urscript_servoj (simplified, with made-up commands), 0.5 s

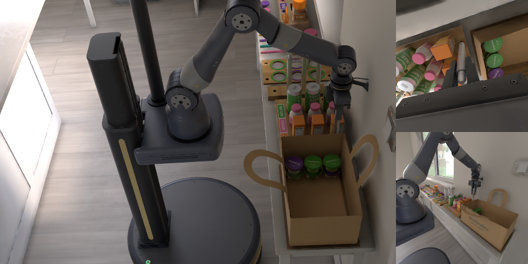R joints 7 40 76 0 65 -7, 556 -61 193, -1 0 -100, 0 -100 0, 17. Torso joints 497. Base. Camera 257 -1338 1468, -9 69 -72, 99 2 -11
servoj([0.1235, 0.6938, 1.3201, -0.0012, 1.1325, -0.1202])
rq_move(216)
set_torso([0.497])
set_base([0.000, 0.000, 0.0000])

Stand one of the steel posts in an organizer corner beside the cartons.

servoj([0.1246, 0.7305, 1.3437, -0.0011, 1.0727, -0.1213])
rq_move(234)
